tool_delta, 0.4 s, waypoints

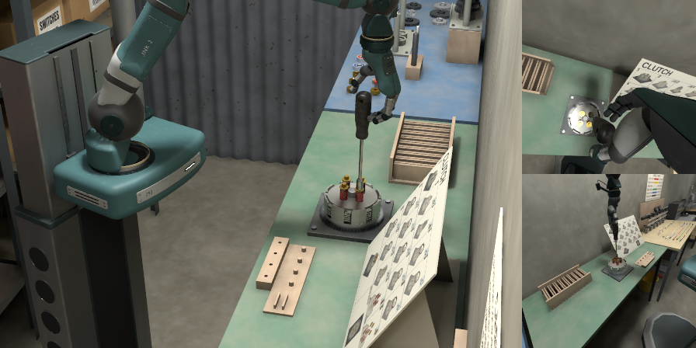R 198 737 1556, -42 80 43, 56 60 -57, 54, tips 15 12 124, 24 81 125, 7 82 125. Base. Camera 1041, -1 50 86, 100 2 0

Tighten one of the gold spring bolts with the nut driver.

R503499501500437416501t500500500i500500500m500500500 B500500500
